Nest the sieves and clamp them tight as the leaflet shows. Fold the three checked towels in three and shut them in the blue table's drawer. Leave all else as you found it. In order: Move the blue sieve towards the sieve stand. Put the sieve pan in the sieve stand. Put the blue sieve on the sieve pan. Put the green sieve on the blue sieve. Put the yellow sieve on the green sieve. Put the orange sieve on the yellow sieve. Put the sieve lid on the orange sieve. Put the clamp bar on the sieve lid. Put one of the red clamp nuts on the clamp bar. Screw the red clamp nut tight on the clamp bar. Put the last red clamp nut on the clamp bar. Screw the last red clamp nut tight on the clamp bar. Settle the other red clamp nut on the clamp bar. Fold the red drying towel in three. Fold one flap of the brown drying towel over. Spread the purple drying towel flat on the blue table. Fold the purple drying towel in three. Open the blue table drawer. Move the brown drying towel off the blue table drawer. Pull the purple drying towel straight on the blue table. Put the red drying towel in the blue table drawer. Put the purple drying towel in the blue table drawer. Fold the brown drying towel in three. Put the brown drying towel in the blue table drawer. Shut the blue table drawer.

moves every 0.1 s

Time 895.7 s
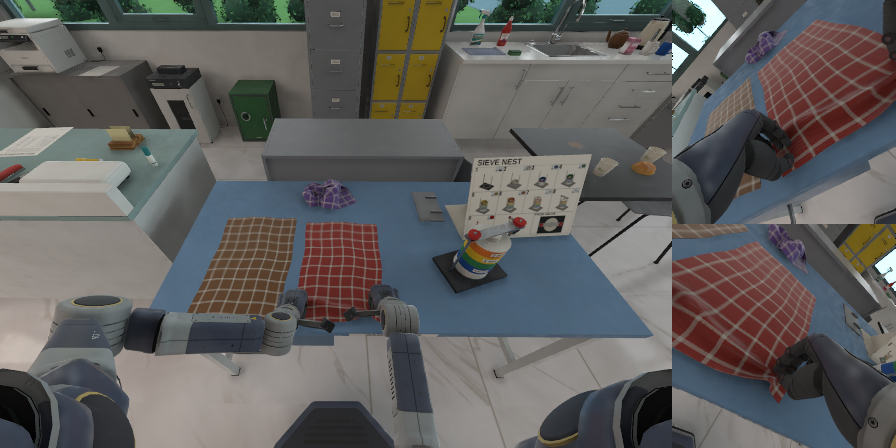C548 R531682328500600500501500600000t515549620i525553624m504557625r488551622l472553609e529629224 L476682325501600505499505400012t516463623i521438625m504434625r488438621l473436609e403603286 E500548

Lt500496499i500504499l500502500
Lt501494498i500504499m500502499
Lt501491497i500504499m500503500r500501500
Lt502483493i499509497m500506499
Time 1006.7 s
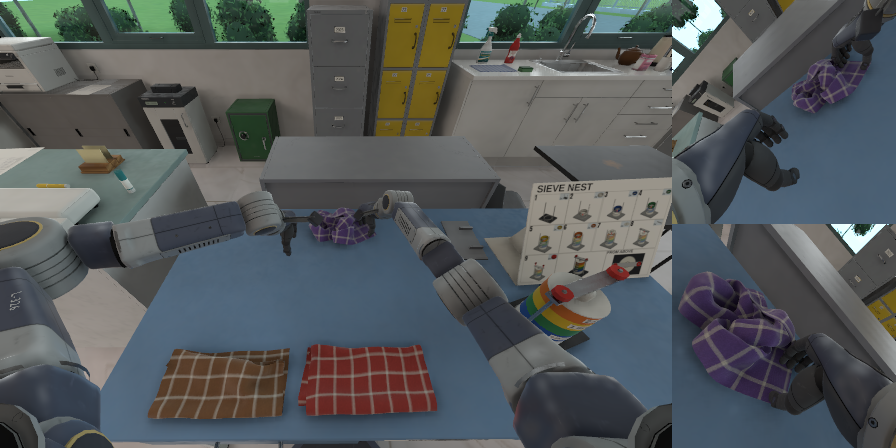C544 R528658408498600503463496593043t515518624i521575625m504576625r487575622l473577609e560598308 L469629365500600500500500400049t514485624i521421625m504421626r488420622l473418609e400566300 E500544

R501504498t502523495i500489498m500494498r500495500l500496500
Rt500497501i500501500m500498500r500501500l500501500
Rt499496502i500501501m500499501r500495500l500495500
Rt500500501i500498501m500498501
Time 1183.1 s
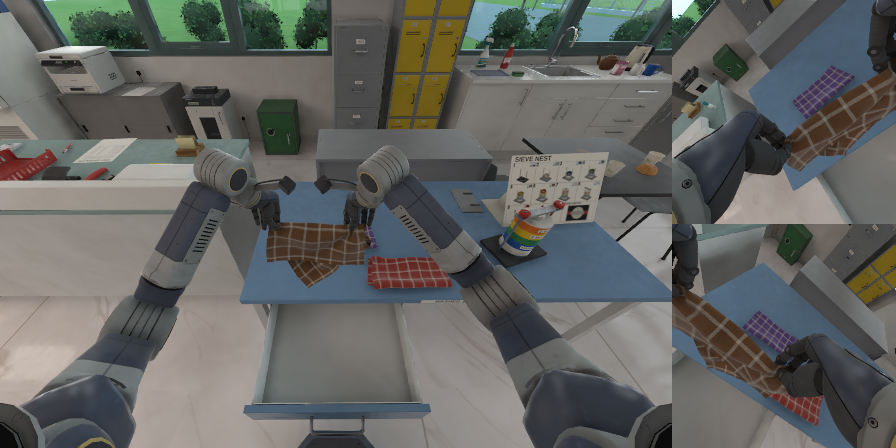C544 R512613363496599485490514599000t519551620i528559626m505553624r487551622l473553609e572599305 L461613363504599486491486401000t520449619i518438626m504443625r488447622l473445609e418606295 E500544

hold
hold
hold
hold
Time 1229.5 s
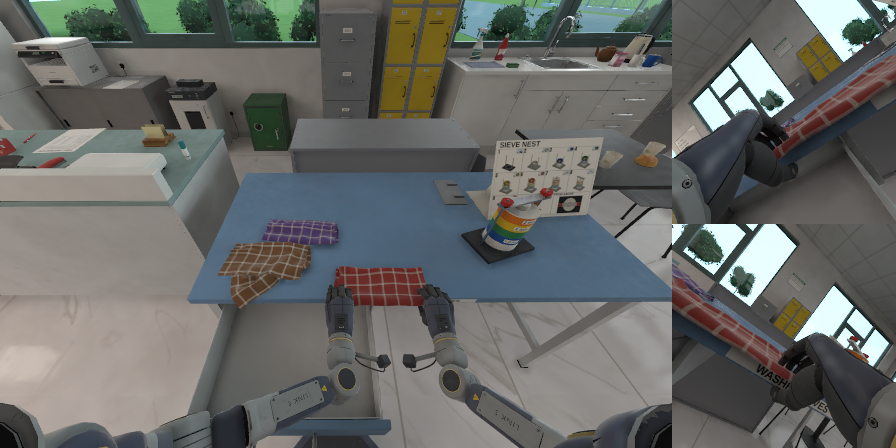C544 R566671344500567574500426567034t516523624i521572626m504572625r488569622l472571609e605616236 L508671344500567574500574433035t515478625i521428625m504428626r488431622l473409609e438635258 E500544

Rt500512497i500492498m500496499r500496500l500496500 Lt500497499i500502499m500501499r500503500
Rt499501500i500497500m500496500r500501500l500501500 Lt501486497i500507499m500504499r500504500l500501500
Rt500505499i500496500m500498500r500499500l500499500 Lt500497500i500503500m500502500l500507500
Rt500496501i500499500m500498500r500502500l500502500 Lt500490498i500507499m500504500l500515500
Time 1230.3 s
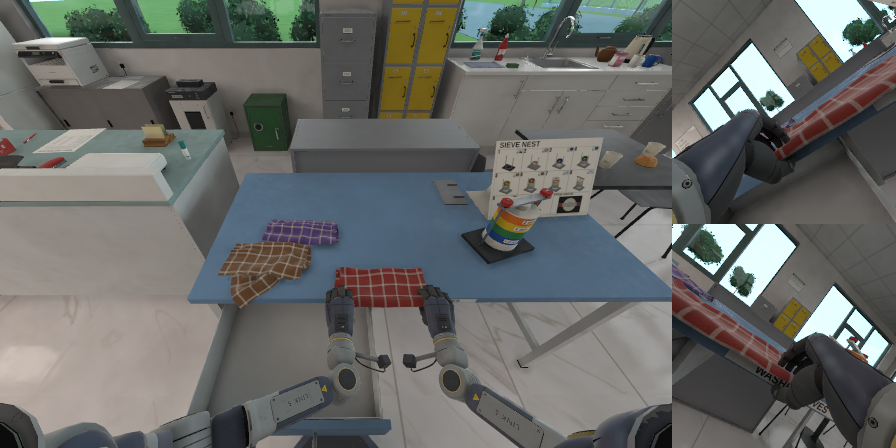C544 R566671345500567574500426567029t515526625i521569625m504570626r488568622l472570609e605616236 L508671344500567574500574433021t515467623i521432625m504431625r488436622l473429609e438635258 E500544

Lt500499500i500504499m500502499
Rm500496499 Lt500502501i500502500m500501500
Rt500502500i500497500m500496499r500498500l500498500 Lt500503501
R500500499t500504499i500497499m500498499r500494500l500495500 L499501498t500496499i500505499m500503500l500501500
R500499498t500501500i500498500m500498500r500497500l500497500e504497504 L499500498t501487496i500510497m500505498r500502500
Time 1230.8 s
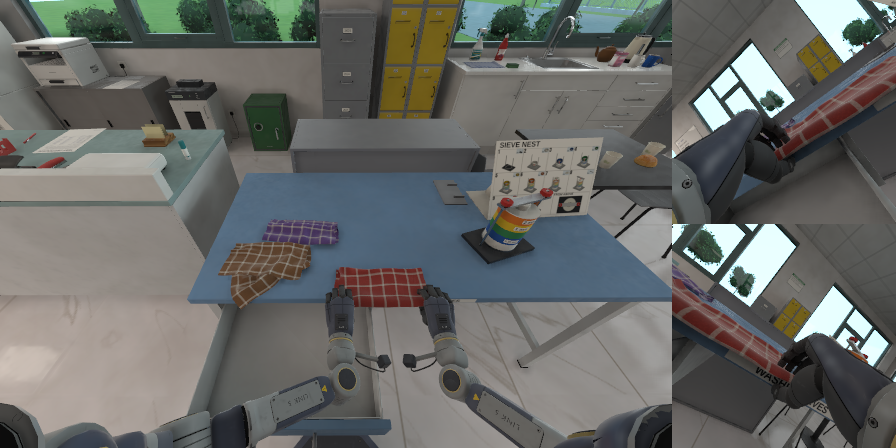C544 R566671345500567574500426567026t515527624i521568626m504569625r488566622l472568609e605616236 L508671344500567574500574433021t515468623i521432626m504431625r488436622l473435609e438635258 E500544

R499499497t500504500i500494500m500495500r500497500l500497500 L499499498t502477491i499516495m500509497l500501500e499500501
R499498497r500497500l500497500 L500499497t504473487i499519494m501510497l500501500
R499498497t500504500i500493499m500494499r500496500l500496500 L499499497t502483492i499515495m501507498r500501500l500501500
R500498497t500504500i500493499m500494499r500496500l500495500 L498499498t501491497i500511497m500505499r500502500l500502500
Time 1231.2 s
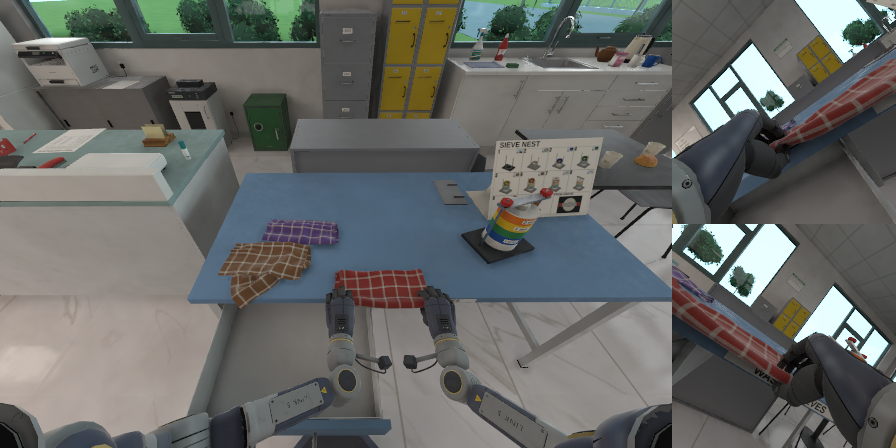C544 R566670344500567574500426567019t515531624i521564626m504565626r488562622l472564609e607615236 L508670344500567575500575433000t517452618i521438624m505437623r488438622l473436609e438635258 E500544

R500498498t500504500i500493500m500494500r500496500 L499500498t501496499i500510498r500503500l500503500
R499498497t500504500i500494500m500495500r500496500l501496500 L499499497t501494498i499511497m500505499
R499498497t500504500i500492499m500494499r500495500l501494500 L499498496t501492497i499512497m500506499r500502500l500503500
R500498497t500505500i500491499m500493499r500495500l500494500e505496504 L499498497t501490496i499513496r500502500
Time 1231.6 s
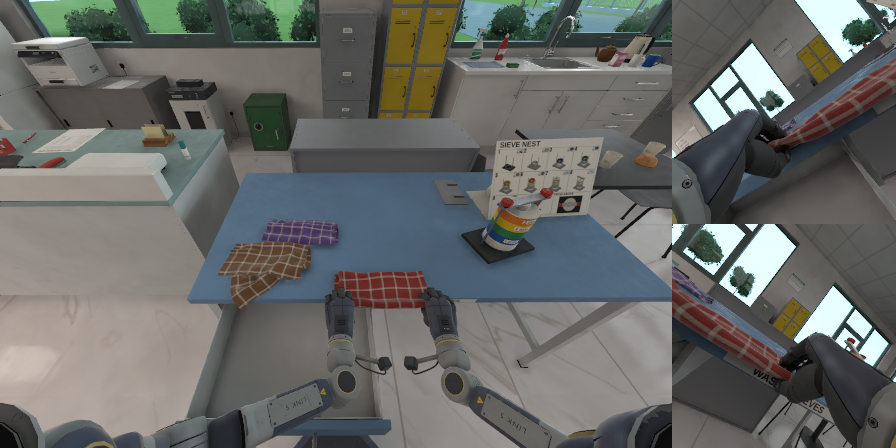C544 R566669343500567574500426567010t515535624i521560627m504561626r488557622l472559610e607614235 L508669343500567574500574433000t516453619i521439625m504438624r488441622l473439609e437635256 E500544

R500498497t500505500i500492499m500494499r500495500l500494500e506494507 L500498497t501488494i499514495m500506498
R499498497t500506500i499495499m500494500r500495500l500494500e506494506 L499498497t502486494i499515495m500507498r500502500l500502500
R499499497t500508499i499497498m500494499r500495500l500495500e504496504 Lt502485493
R499499498t500509499m500493499r500495500 L499498498t502484492i500516494m501507497
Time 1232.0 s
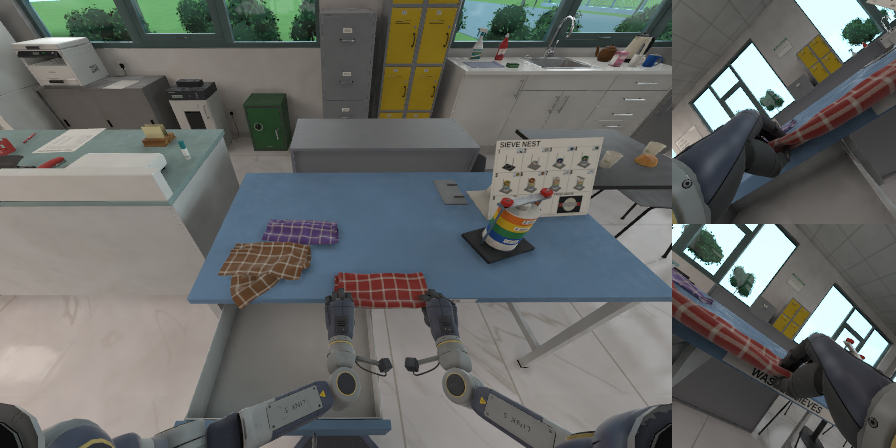C544 R566668342500567574500426567004t515537626i521557627m503557627r488550622l472550610e610612237 L508668341500567574500574433000t516453620i520439625m503440625r488443622l473442609e437636255 E500544

Rt501514495i499490497m501495497 Lt502482491i500518493m501508497r500502500l500501500
Rt503527488i499482494m501491495 Lt503481491
R500500499t505539478i498474489m501487493 Lt502481490i499519493m500509497
Rt505541477i498474488m501486494 Lt502479489i498520492m500509496l500501500
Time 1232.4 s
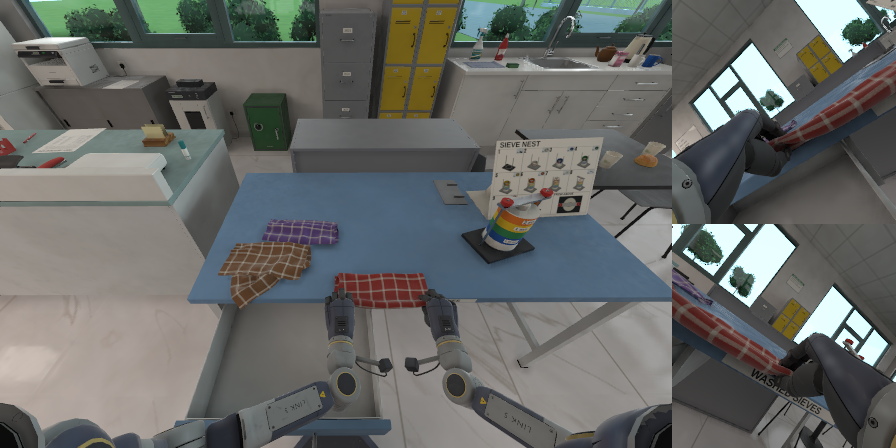C544 R566668342500567575500425567000t516540625i522556627m503556626r488547622l472549610e610612237 L508668341500567574500574433000t517452620i522439626m504440625r488445622l473442609e437636255 E500544

Rt505540477i497474488 Lt503478488i498521492m501510496r500501500l500502500
Lt503477487i498522491
Rm501487493 Lt503476486m501511495
Lt503475485i498523490r500501500
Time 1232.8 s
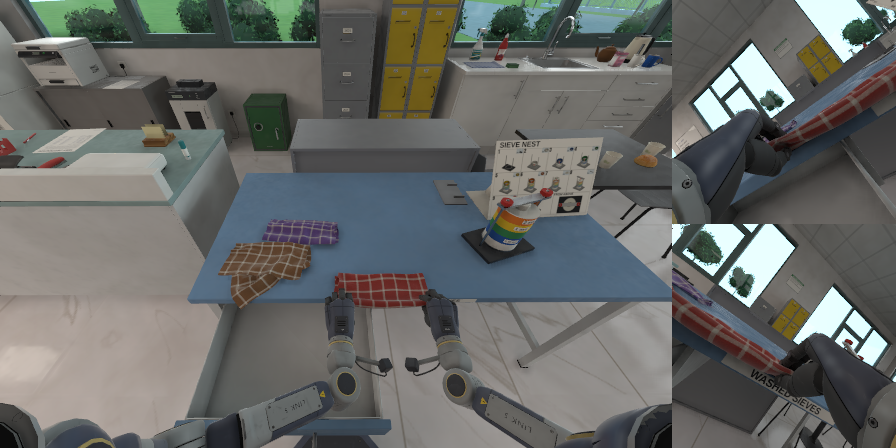C544 R566667342500566575500425566000t515541625i521556627m504556626r488547622l472549610e610612238 L508668341500567574500574433000t517452620i521439626m504440625r488446622l473444609e437636255 E500544

Rm501486493
hold
Li490518492m500511495l500501500
Lt502476486i489517493
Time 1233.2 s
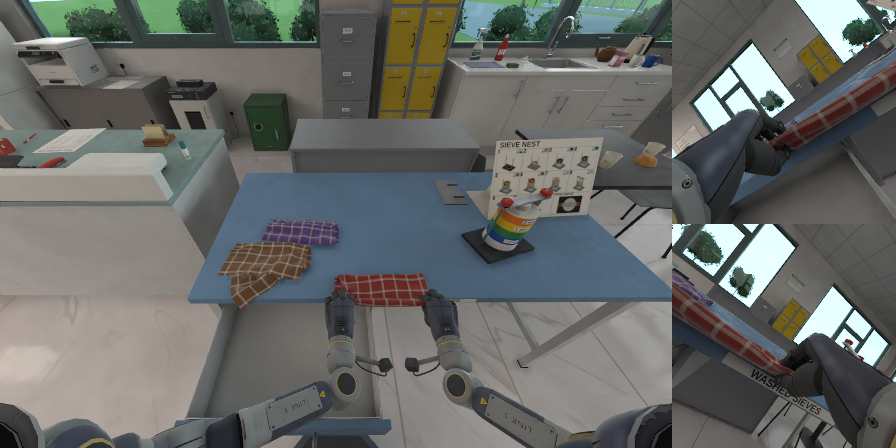C544 R566667342500566575500425566000t515542625i521556627m502556626r488547622l472549610e610612238 L508668342500567574500574433000t516450619i527442625m504441625r488447622l473445609e437636255 E500544

Li491518492
Li495522491r500501500
Li498523490
hold
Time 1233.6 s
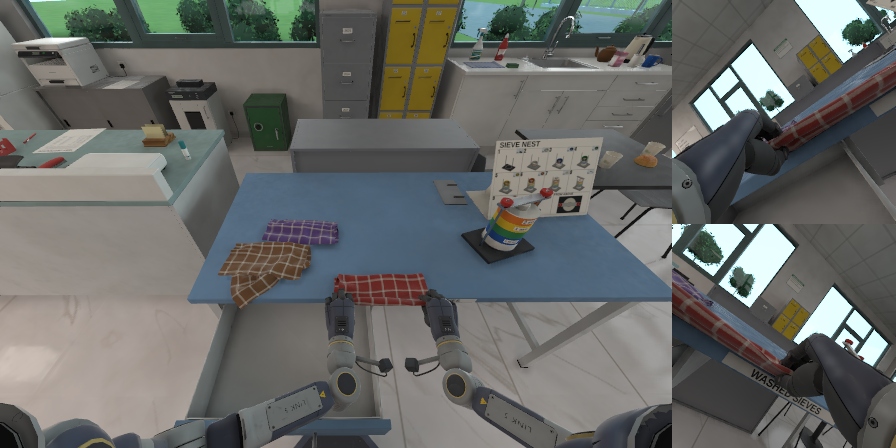C544 R566667342500567575500425567000t515542625i521556627m502556626r488547622l472549610e610611238 L508668341500567574500574433000t513450619i519440626m503441625r488447622l473445609e437636255 E500544

hold
R500501500 L499499500i502524490
R500498499499500500500 L499496499
R501494499498500500500 L499492499498500500500
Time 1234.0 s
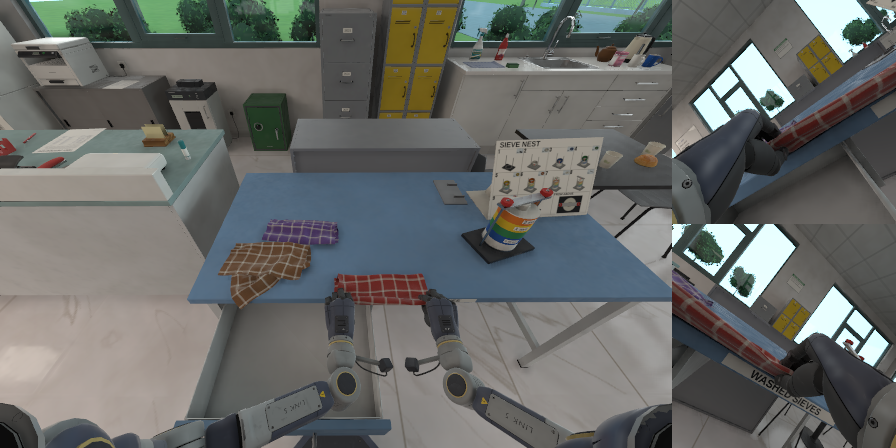C544 R565667341500567574500426567000t515542625i521556627m502556626r488547622l472549610e610611237 L508667341500567574500574433000t512450619i517439626m502441625r488447622l473445609e437636255 E500544

R501490498497500500500i497473487 L499489498497500500500
R500486498496500500500 L499486497497500499500
R499482497495500500500e510487499 L498483497495500499500
R498479496493500500500e513483503 L497479496493500500500
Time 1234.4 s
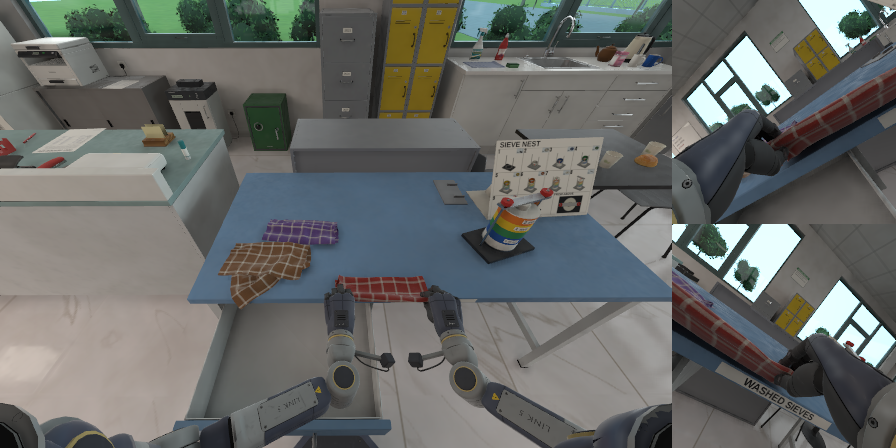C544 R565661340500572569500431572000t516542625i523556627m502555626r488547622l472549610e613607235 L507661340500573569500569427000t512450619i518439626m502441625r488447622l473445609e436636253 E500544

R496478495492500500500e511484501 L495477495492500500500
R493477493492500500500e509485500 L493477493492500500500
R490477491491500499500 L490477491492500500500
R484479489491500499500 L484479489492500500500
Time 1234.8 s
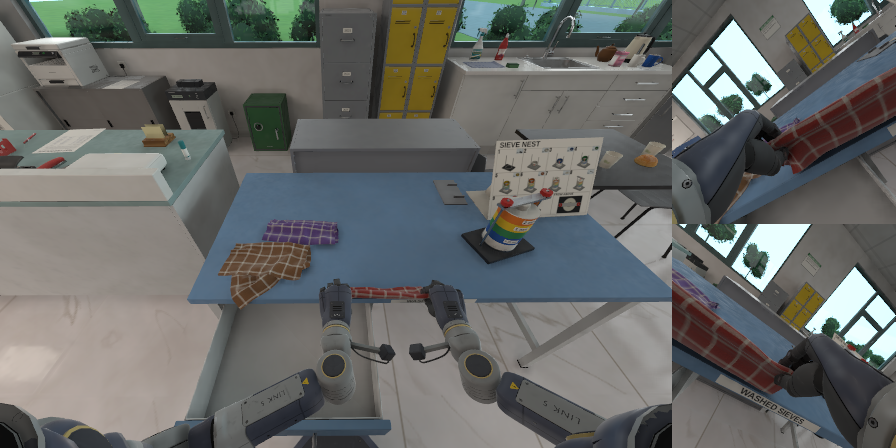C544 R562652337500581559500441581000t516542625i523556627m502555626r488547622l472549610e618600236 L504652337500581559500559419000t512450619i518439626m502441625r488447622l473445609e432635253 E500544

R478483487492500500500 L479483487492500500500
R474487485493500500500 L474486486492500500500
R470490484493500500500 L469489485493500500500
R466492484494500500500 L466492485495500500500
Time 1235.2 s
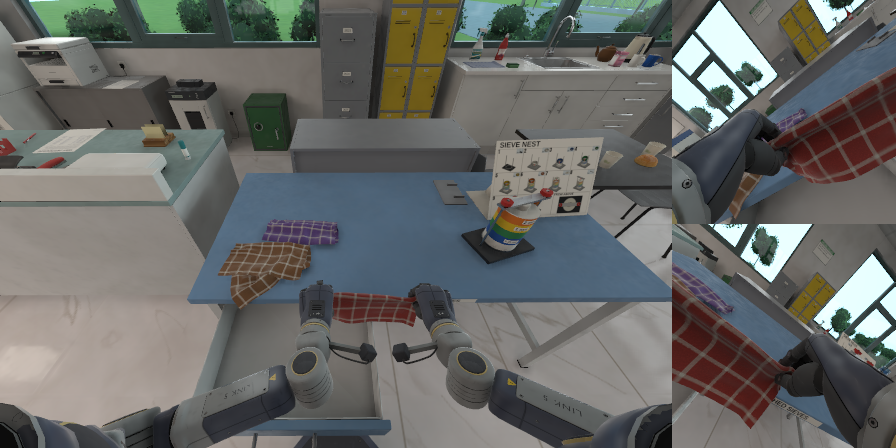C544 R550646330500587550500450587000t516543624i523556627m503551625r488547622l472549610e618600242 L493646330500586550500550414000t512450619i518439626m502441625r488447622l473445609e419630258 E500544

R464494487496500500500 L463495487495500500500
R461497490497500500500 L461497490496500500500
R459499492497500500500 L459499492497499500500
R458501494 L458501494498499500500
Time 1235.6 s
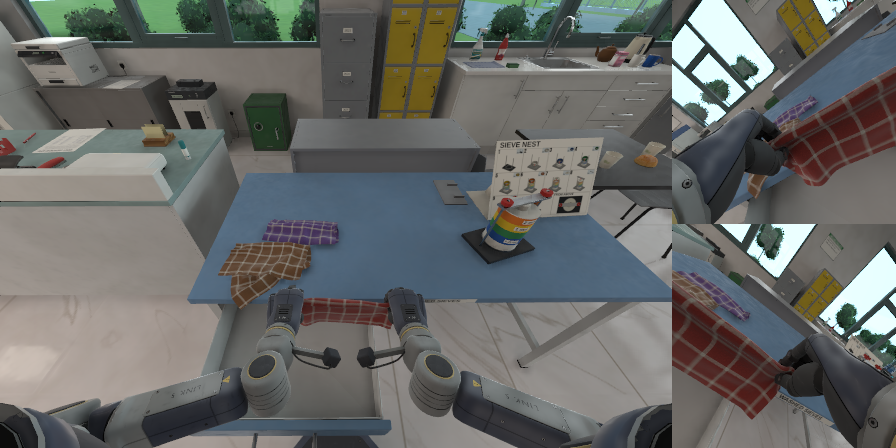C544 R536645326500589546500454589000t516543624i523556627m503551625r488547622l472549610e609612249 L478645326500589546500546411000t512450619i518439626m502441625r488447622l473445609e401618259 E500544

R458502495498500500500 L458502495498500500500
R458502495 L457502495498500500500
R459502495499500500500 L459502495498500500500
R463502496499500500500 L463502496
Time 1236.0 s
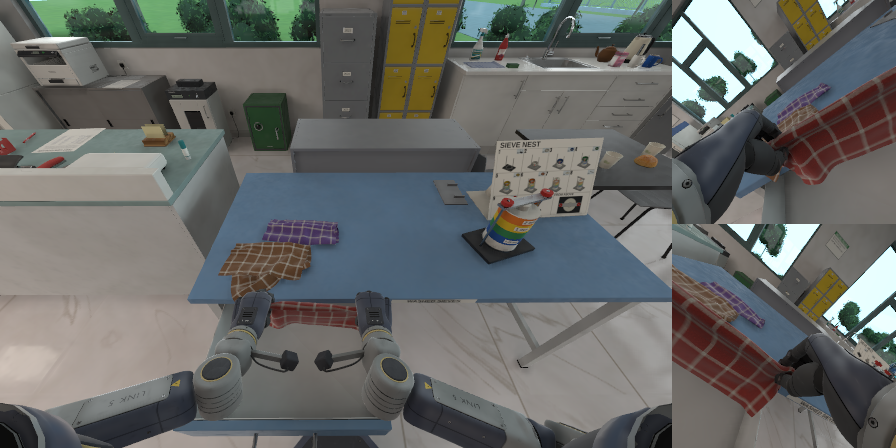C544 R515647324500590543500457590000t516543624i523556627m503551625r488547622l472549610e592626253 L458647324500590543500543410000t512450619i518439626m502441625r488447622l473445609e386602251 E500544

R471502497499500500500 L470501497499500501500
R481501498499500500500 L480501497499500501500
R490500498 L490501498499500500500
R497500499
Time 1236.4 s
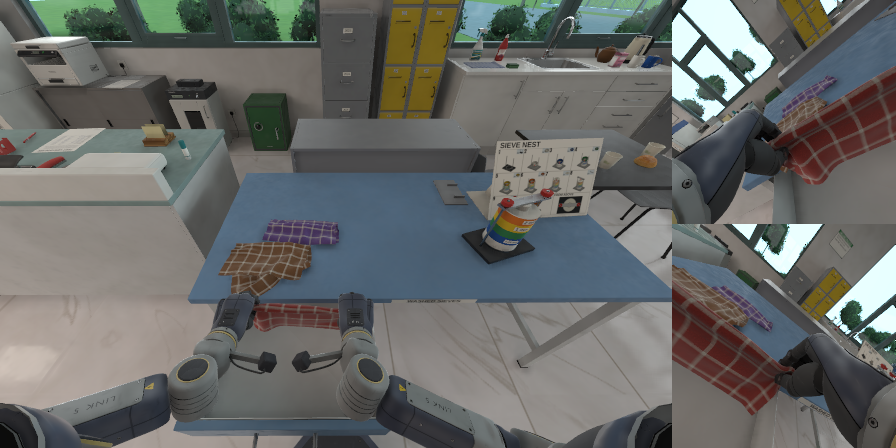C544 R508647324500591542500458591000t516543624i523556627m503551625r488547622l472549610e580632252 L450647323500591542500542409000t512450619i518439626m502441625r488447622l473445609e381593246 E500544

L500499500
hold
L500499499
hold
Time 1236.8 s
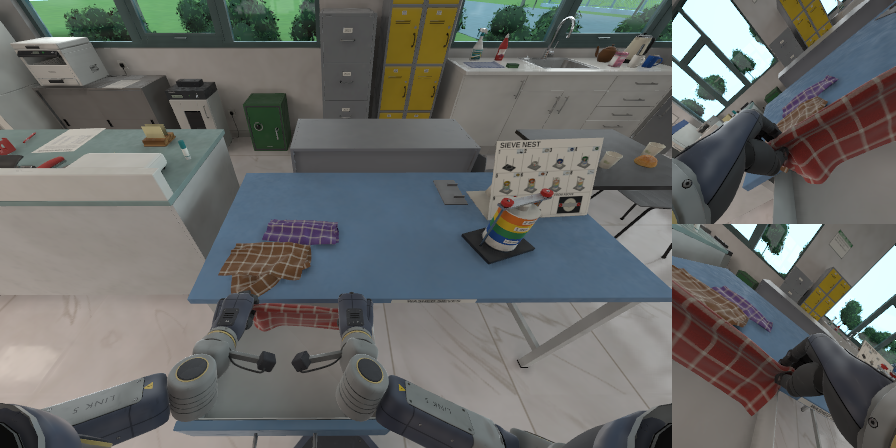C544 R508647324500591542500458591000t516543624i523556627m503551625r488547622l472549610e580632251 L450647323500591542500542409000t512450619i518439626m502441625r488447622l473445609e380593245 E500544

hold
L501499499
hold
hold
L501500499
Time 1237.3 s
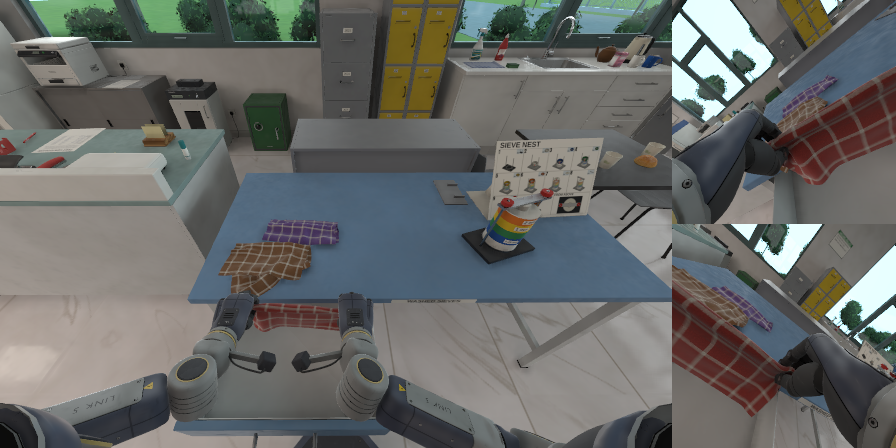C544 R508647324500591542500458591000t516543624i523556627m503551625r488547622l472549610e580632252 L450647323500591542500542409000t512450619i518439626m502441625r488447622l473445609e380593246 E500544

hold
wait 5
R502499500 L501499500
R503499501 L502499501 B498501500
R504500502 L504499502 B497503500
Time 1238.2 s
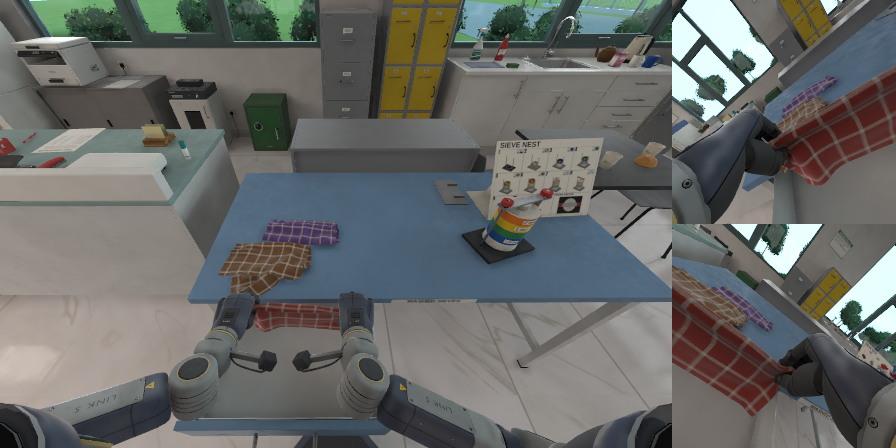C544 R508647324500591542500458591000t516543624i523556627m503551625r488547622l472549610e580632251 L450647324500591542500542409000t512450619i518439626m502441625r488447622l473445609e381593246 E500544

R505500503 L504499502 B496504500
R505499504 L504499503 B495505500
R506499505 L506500506 B494506500
R508500506 L508500507 B493508500
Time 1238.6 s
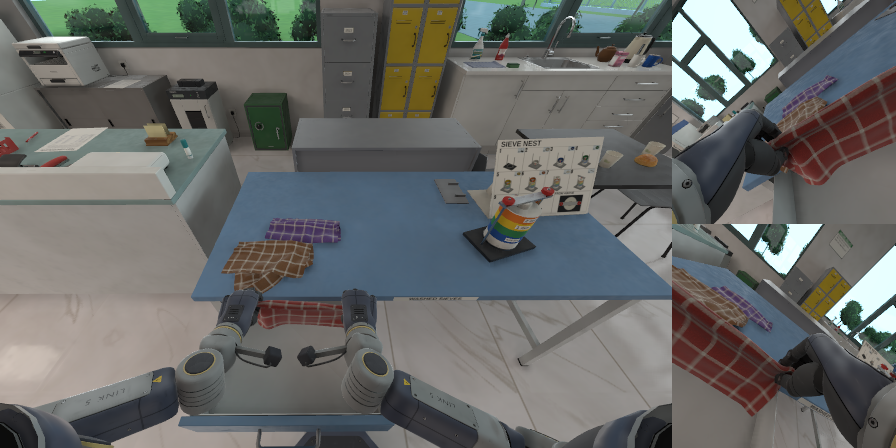C544 R510647326500591542500458591000t516543624i523556627m503551625r488547622l472549610e582631252 L452647326500591542500542409000t512450619i518439626m502441625r488447622l473445609e382595249 E500544

R509500507 L508499507 B492508500
R509499508 L508499507 B490509500
R509499508 L509499508 B490510500
R510499509 L510499509 B490510500
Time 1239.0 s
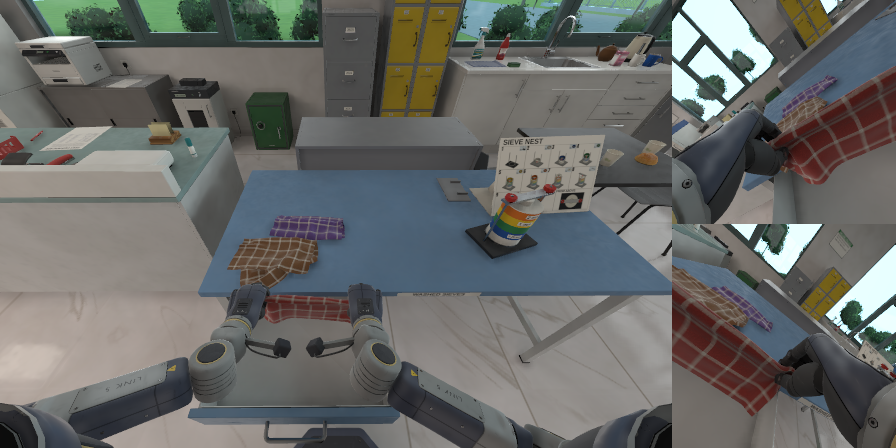C544 R514647330500591542500458591000t516543624i523556627m503551625r488547622l472549610e584630252 L456647330500591542500542409000t512450619i518439626m502441625r488447622l473445609e384599253 E500544

R511500510 L510499510 B489510500
R512500510 L511500510 B488511500
R512500509 L512499509 B488512500
R511499510 L511499510 B489512500
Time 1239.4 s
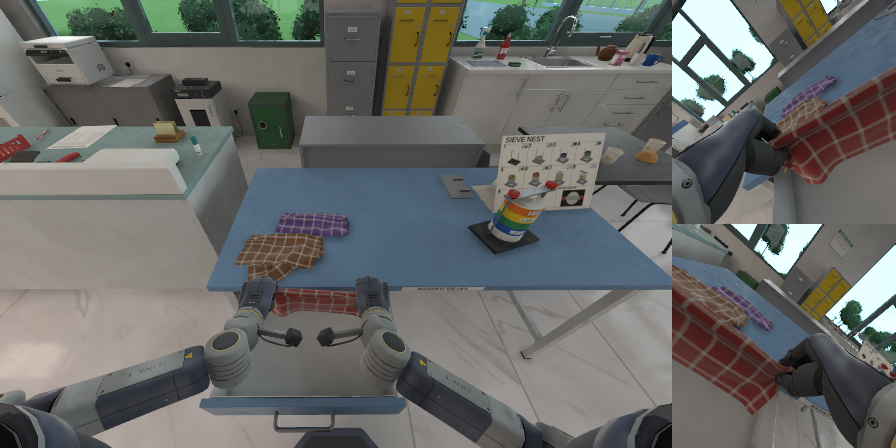C544 R518648334500591542500458591000t516543624i523556627m503551625r488547622l472549610e586629252 L460647334500591542500542409000t512450619i518439626m502441625r488447622l473445609e387603257 E500544

R511499511 L510499510 B489511500
R511500511 L510500511 B489511500
R512500510 L511500510 B489511500
R511499509 L511499509 B489511500
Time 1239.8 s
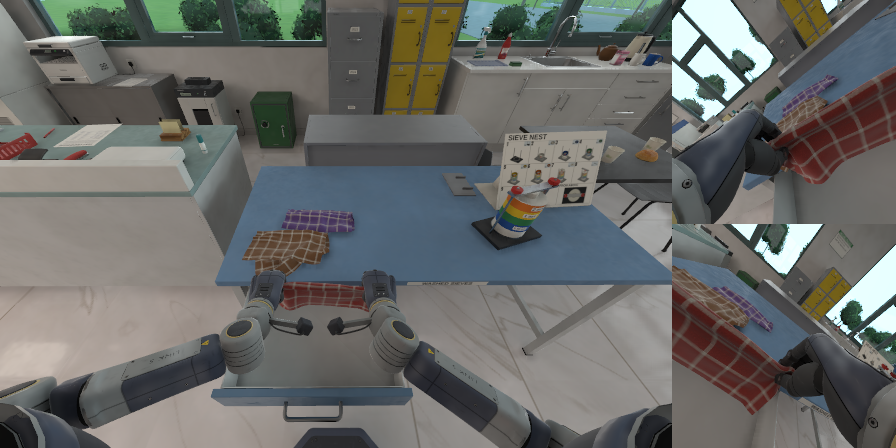C544 R523648339500591542500458591000t516543624i523556627m503551625r488547622l472549610e589628252 L465648339500591542500542409000t512450619i518439626m502441625r488447622l473445609e392607263 E500544

R510499508 L510499508 B490510500
R509499507 L509499508 B490509500
R509499507 L508499508e507502511 B491508500
R508500507 L507499506 B492507500
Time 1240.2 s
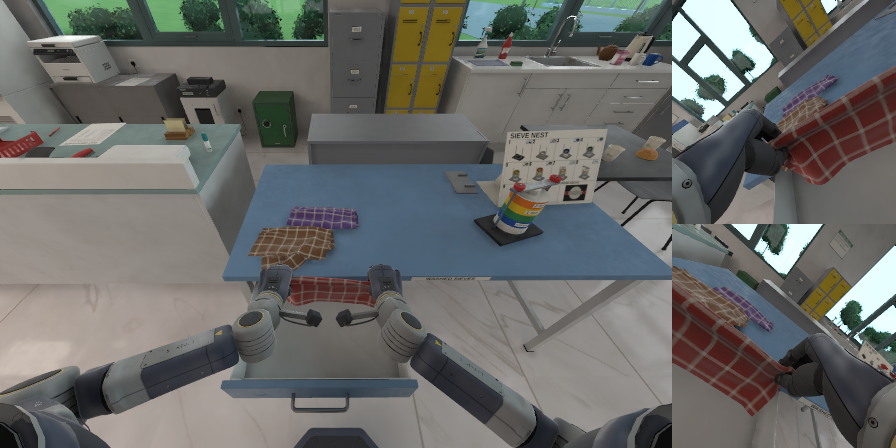C544 R527647343500591542500458591000t516543624i523556627m503551625r488547622l472549610e591627253 L469647343500591542500542409000t512450619i518439626m502441625r488447622l473445609e396609268 E500544

R507500506 L506499505 B494507500
R505500505 L506500504 B495506500
R504499503 L504499504 B496504500
R504499502 L503499503 B496503500
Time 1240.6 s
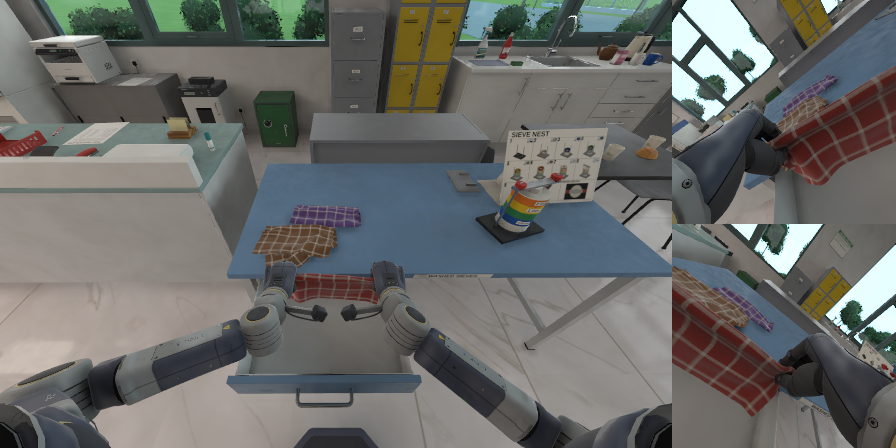C544 R529648346500591542500458591000t516543624i523556627m503551625r488547622l472549610e593626254 L472647346500591542500542409000t512450619i518439626m502441625r488447622l473445609e398610270 E500544

L503499501
R502500500
hold
hold
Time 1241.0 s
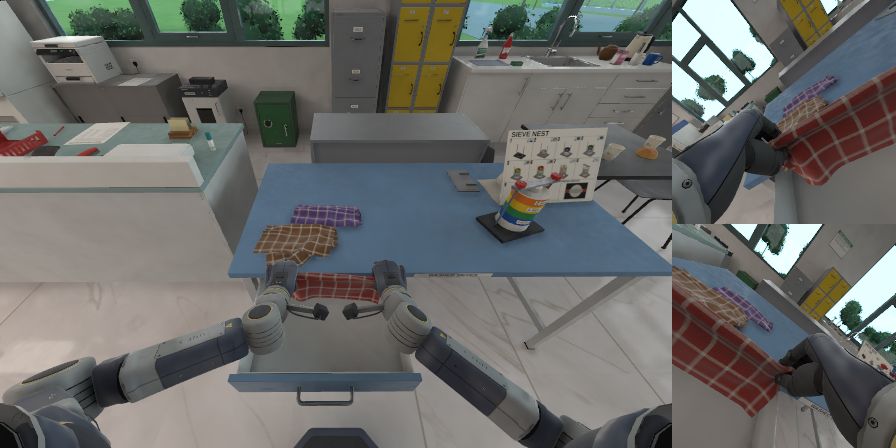C544 R530648347500591542500458591000t516543624i523556627m503551625r488547622l472549610e592626254 L472647346500591542500542409000t512450619i518439626m502441625r488447622l473445609e399611271 E500544

hold
R500499498
hold
hold
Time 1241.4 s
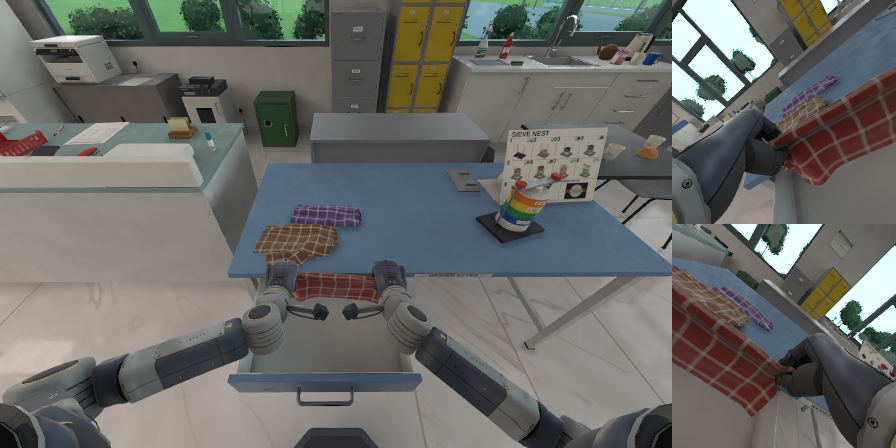C544 R530648346500591542500458591000t516543624i523556627m503551625r488547622l472549610e593626254 L472647346500591542500542409000t512450619i518439626m502441625r488447622l473445609e399611270 E500544

hold
hold
hold
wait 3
R500503500 L500503500
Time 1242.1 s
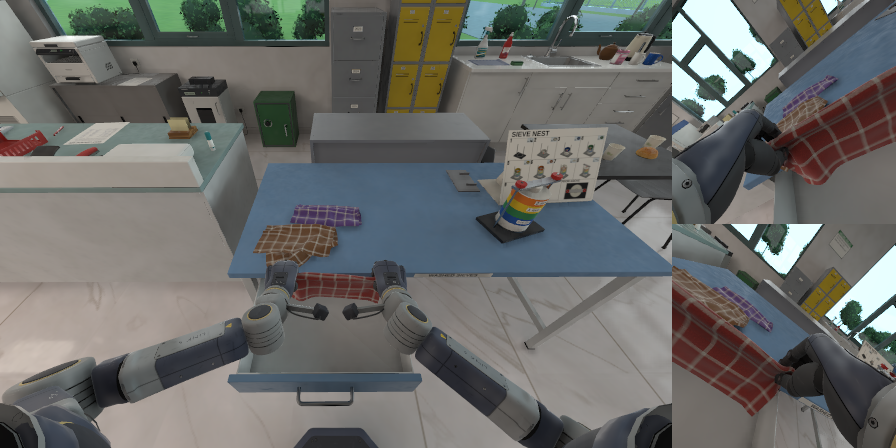C544 R530648347500591542500458591000t516543624i523556627m503551625r488547622l472549610e593626254 L472647346500591542500542409000t512450619i518439626m502441625r488447622l473445609e399611270 E500544

R500507502501500500500 L500507502501500500500
R499513505503500500500 L499513505503500500500
R499519508504500500500 L498519508504500500500
R499524510504500500500 L499524510504500500500
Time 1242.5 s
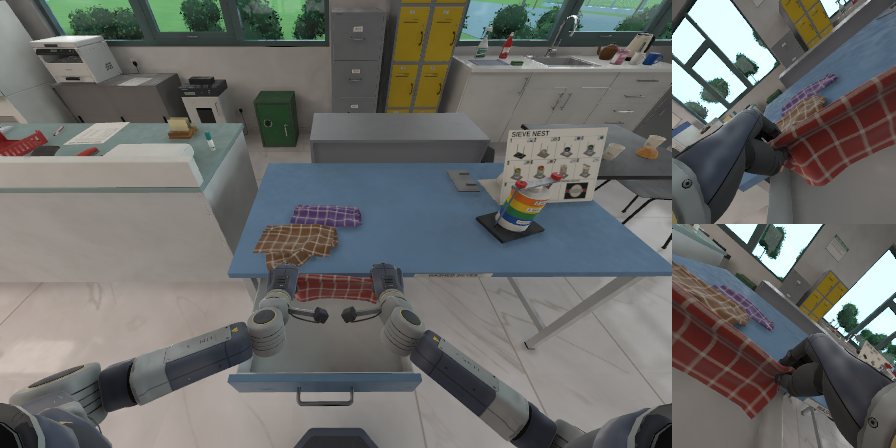C544 R529653349500589545500455589000t516543624i523556627m503551625r488547622l472549610e591627253 L472653349500589545500545411000t512450619i518439626m502441625r488447622l473445609e400613269 E500544

R499527511504500500500 L498526512504500500500
R499527512504500500500 L499527513504500500500e508507501
R499525513504500500500 L499525513503500500500
R500523514503500500500 L500523513503500500500
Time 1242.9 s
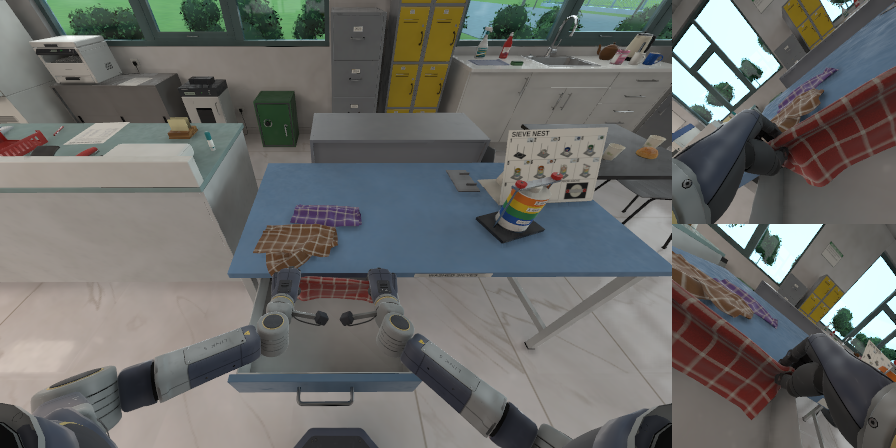C544 R529666356500586551500449586000t516543624i523556627m503551625r488547622l472549610e586629251 L471666356500586550500550414000t512450619i518439626m502441625r488447622l473445609e404616269 E500544

R500521514502500500500 L500521514
R500520513502500500500 L500520513502500500500
R500519511502500500500 L499519511
R501518507 L500518507501500499500
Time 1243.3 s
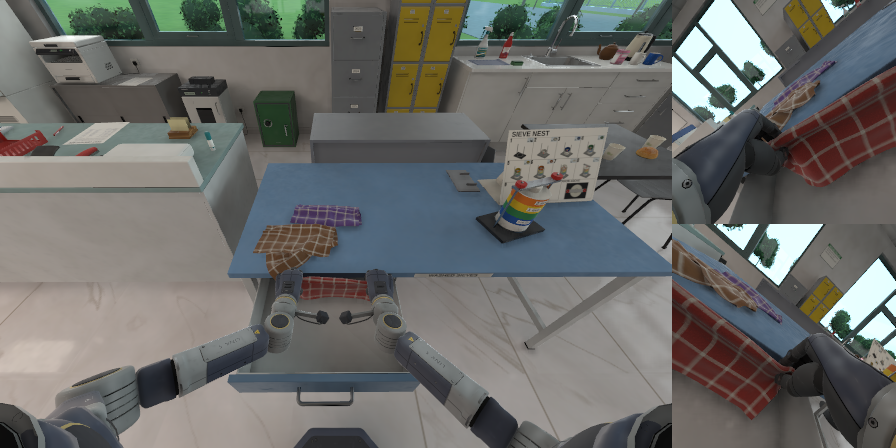C544 R529675362500585553500447585000t516543624i523556627m503551625r488547622l472549610e580632253 L471674361500585553500553415000t512450619i518439626m502442625r488447622l473445609e409619270 E500544

R501516504 L500517505
R500515502e497500504 L499517504500500500500t507476486e506502505
R500514499499500500500 L498515502
R501511494498500500500 L498512497497500500500
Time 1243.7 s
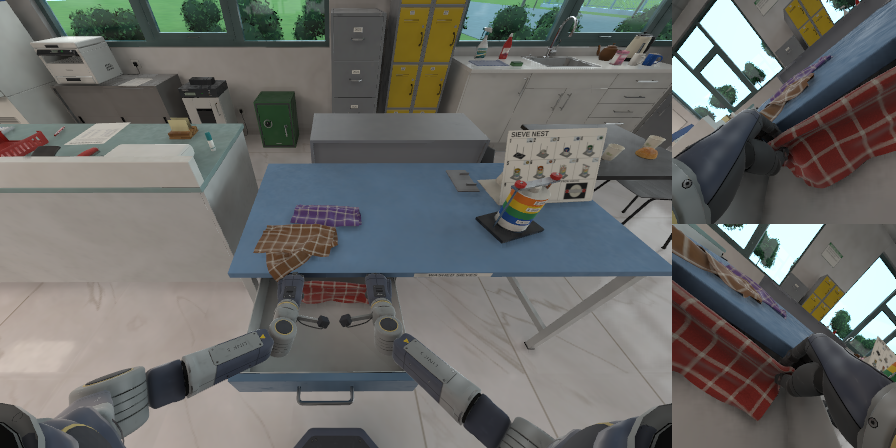C544 R529681363500585552500448585000t516543624i523556627m503551625r488547622l472549610e578632255 L472681362500585553500553415000t512450620i518439626m502442625r488447622l473445609e411621271 E500544

R500508488497500500500 L498509492496500500500
R500506484497500500500 L500507485496501500500m502511495
R500505481496500500500 L500505481496500500500
R501505480496500500500 L500504480495500500500
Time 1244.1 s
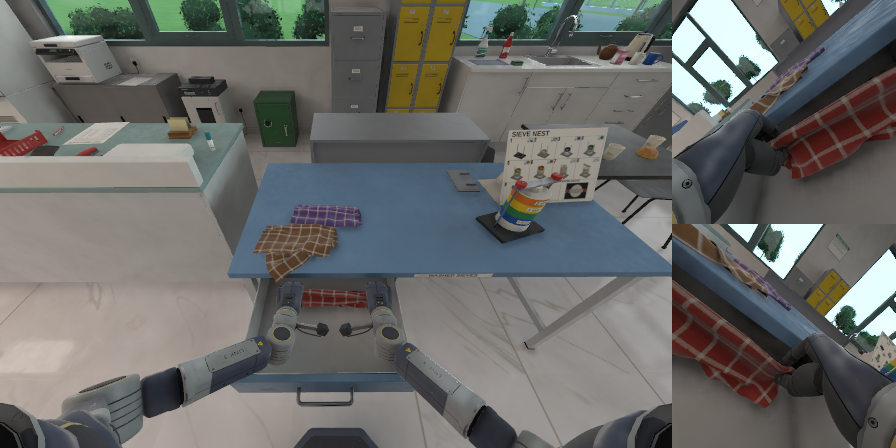C544 R529685355500588547500453588000t516543624i523556627m503551624r488547622l472549610e579633250 L471685355500588548500548412000t512450619i518439626m502442625r488447622l473445609e410622268 E500544

R501506482495500500500 L500505481495500500500
R501507483494500500500 L500507483495500500500
R500507483494500500500 L500508483494500500500
R500508483494500500500 L500508483494500500500
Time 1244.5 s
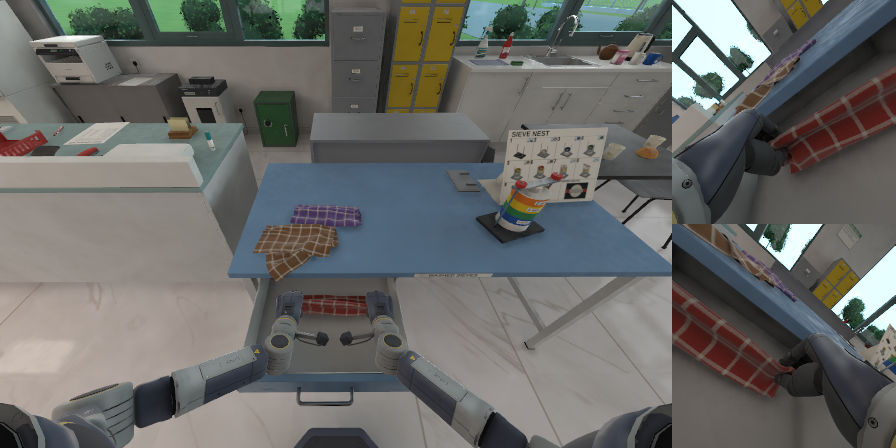C544 R529688348500591541500459591000t516543624i523556627m503551624r488547622l472549610e583631248 L471688348500591541500541409000t512450619i518439626m502442625r488447622l473445609e409622265 E500544

R500508483494500500500 L499508484494500500500
R500508484494500500500 L500508484494500500500e497497501
R500509485494500500500 L500508485494500500500
R501509486495500500500 L500509486494500500500
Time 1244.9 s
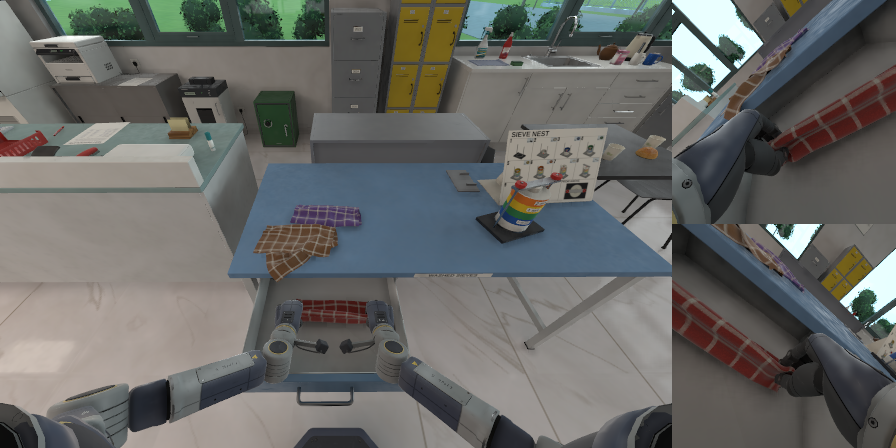C544 R529692341500594533500467594000t516543624i523556627m503551624r488547622l472549610e585630248 L471692341500594533500533406000t512450619i518439626m502442625r488447622l473445609e407621265 E500544

R501508487495500500500 L500508487495500500500
R500507488495500500500 L500507487495500500500
R500506489495500500500 L500506489496500500500
R500504492 L500504493497500500500
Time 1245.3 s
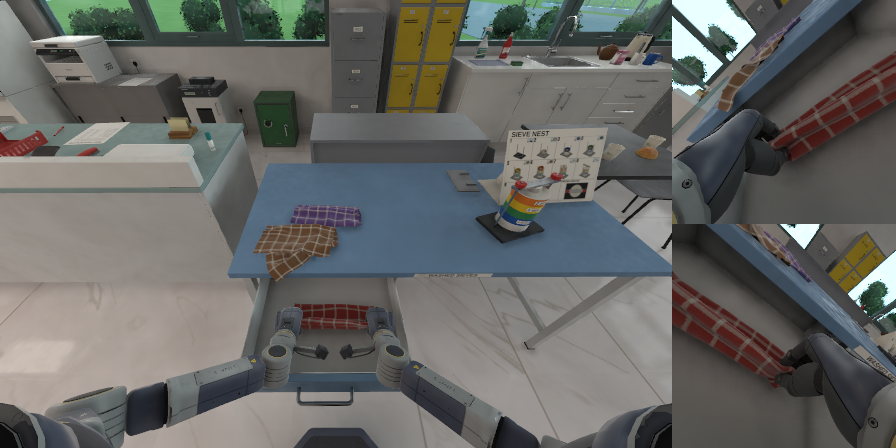C544 R529696335500597525500475597000t516543624i523556627m503551624r488547622l472549610e587629248 L471696335500597526500526403000t512450620i518439626m502442625r488447622l473445609e407621264 E500544

R500503495498500499500 L500503495498500500500
hold
hold
hold
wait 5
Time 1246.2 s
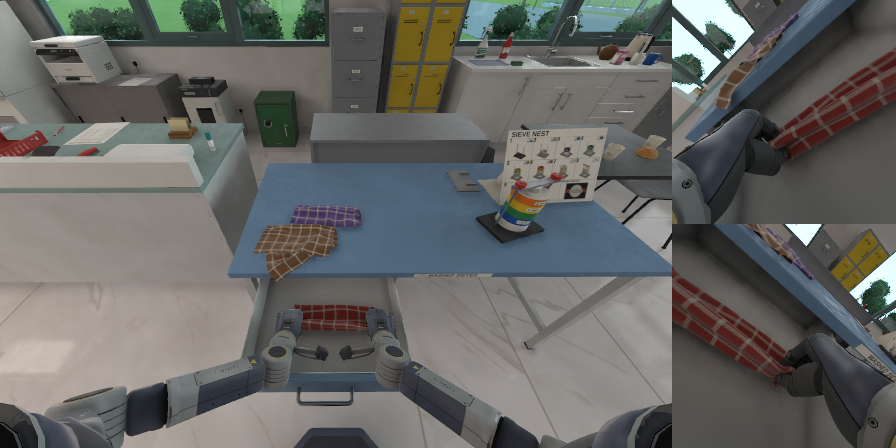C544 R529696335500597524500476597000t516543624i523556627m503551624r488547622l472549610e587629248 L471696335500597525500525403000t512450620i518439626m502442625r488447622l473445609e407621264 E500544

Rt504537479i496473488 L500499498499500500500
R500500498499500500500t503528486i497479491m502495497r500503500l500502500 Lt506484492i502520492m502509496r499499500l499499500
R500499497498500500500t500510495i498490495m501500499r500506500l499505500 L500499497498500500500t504501501i502509497m502503499r499495500l499495500
R500499496498500500500t500493500i501503499m501507501r500511500l500511500 L500499497t502514504i502502499m502500500r500493500l500494500
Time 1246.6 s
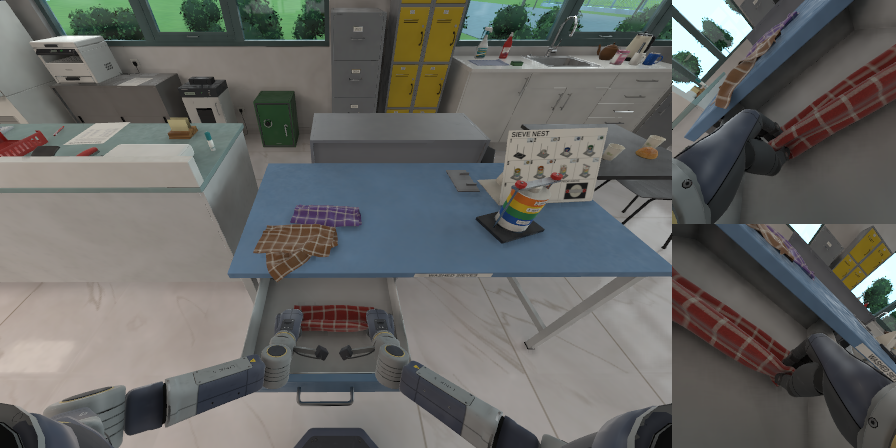C544 R529696334500598522500478598000t517544624i520559627m503552624r488551622l472552610e587629248 L471696334500597522500522403000t514452620i521440626m503441626r487444622l472442609e406620264 E500544

R500499496498500500500t498494500i502497498m501504501r500506500l500507500 L500499497498500500500t501518505i500500499m501498500r500493500l500494500
R500499497498500500500t497487501i501503498m501510501r500508500l500507500 L500499496498500500500t501518504i500498500m500496500r500495500l500495500
R500499497498500500500t499492501i501502499m501506501l501505500 L500499496498500500500t500509501i500496500m500496500r500496500l500496500
R500499496498500500500t500492500i500507500m500507500r500508500l500507500 L500499496497500500500i500496500m500496500r500496500l500495500
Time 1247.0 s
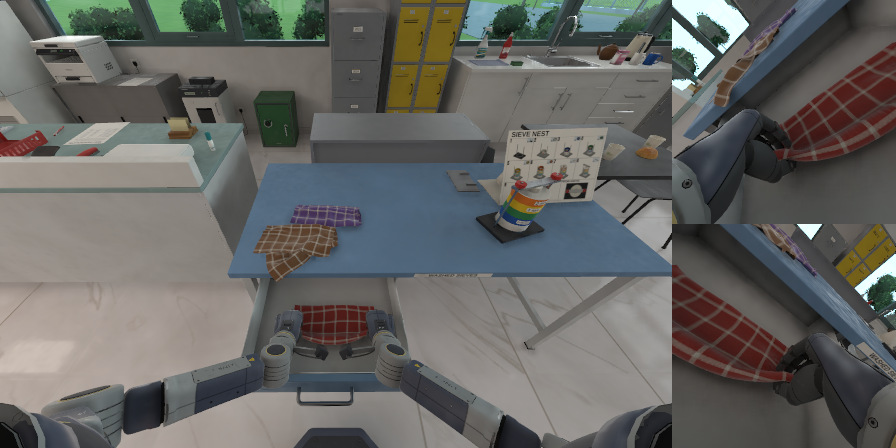C544 R529696333500598519500481598014t515532624i521560625m505562626r488560622l472562610e588629249 L471696332500598519500519402018t515471625i521438625m504437625r487438622l473436609e406620264 E500544

R500499496497500500500t501497500m500503500r500505500l500505500 L500499497497500500500i500497500
R500499496497500500500t500495500i500506501m499505500r500506500l500506500 L500499496498500500500t500502500i500496500m500496500r500496500l500496500
R500498495497500501500t500497500i500504500 L500499495498500500500t500503500i500496500m500496500r500496500l500496500
R500498495497500500500t500495500i500505500m500505500r500505500l500505500 L500498495497500500500t500504500i500495500m500496500r500495500l500496500
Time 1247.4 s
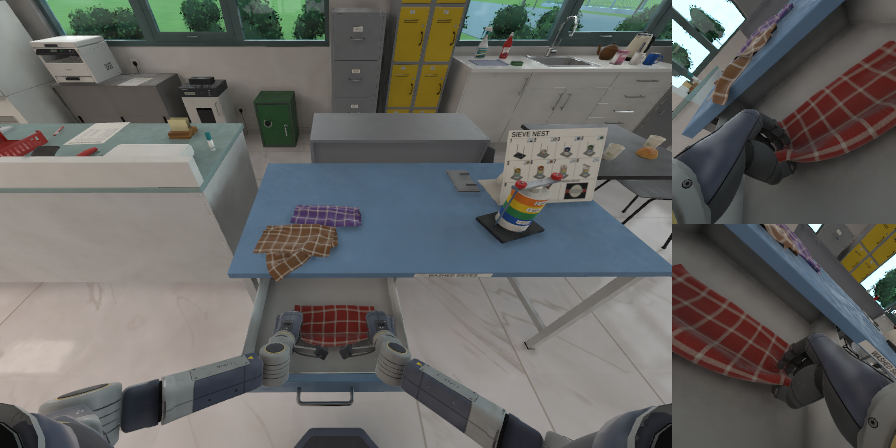C544 R529696331500599515500485599025t515527624i521567625m504567626r488567622l472569610e589628249 L471696331500599515500515401025t515473624i521433625m504433625r487433622l473430609e405619265 E500544

R500498495497500500500t500497500i500503500m500503500r500503500 L500498495497500500500t500504500m500497500l500497500
R500498495497500500500t500495500i500504500m500504500r500504500l500505500 L500498495497500500500t500505500i500496500m500496500r500496500l500496500
R500499495497500500500i500503500r500503500 L500499495497500500500
R500499495497500500500t500495500i500505500m500505500r500505500l500505500 L500498495497500500500t500505500i500496500m500496500r500496500l500495500
